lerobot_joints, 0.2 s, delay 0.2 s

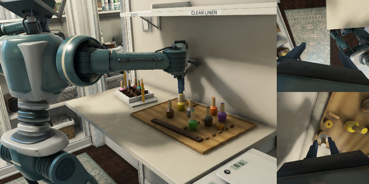R joints 82 55 -82 79 -95 90 100, 523 -371 73, -1 -1 -100, -97 -23 1, 34. L joints 145 74 -119 134 -63 98 -162, 290 282 231, 0 0 -100, -64 -77 0, 110. Torso joints 405. Base. Camera -594 -876 483, 78 53 -32, 54 -84 -8
{"right_j1.pos": 81.5, "right_j2.pos": 55.0, "right_j3.pos": -82.4, "right_j4.pos": 79.2, "right_j5.pos": -95.3, "right_j6.pos": 90.4, "right_j7.pos": 100.4, "right_grip.pos": 31, "left_j1.pos": 144.8, "left_j2.pos": 74.0, "left_j3.pos": -119.0, "left_j4.pos": 133.6, "left_j5.pos": -63.4, "left_j6.pos": 98.1, "left_j7.pos": -161.7, "left_grip.pos": 100, "t1.pos": 404.7, "forward.pos": 0.0, "left.pos": 0.0, "turn_left.pos": 0.0}

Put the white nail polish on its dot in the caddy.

{"right_j1.pos": 81.5, "right_j2.pos": 55.0, "right_j3.pos": -82.4, "right_j4.pos": 79.2, "right_j5.pos": -95.3, "right_j6.pos": 90.4, "right_j7.pos": 100.4, "right_grip.pos": 0, "left_j1.pos": 144.8, "left_j2.pos": 74.0, "left_j3.pos": -119.0, "left_j4.pos": 133.6, "left_j5.pos": -63.4, "left_j6.pos": 98.1, "left_j7.pos": -161.7, "left_grip.pos": 100, "t1.pos": 404.7, "forward.pos": 0.0, "left.pos": 0.0, "turn_left.pos": 0.0}
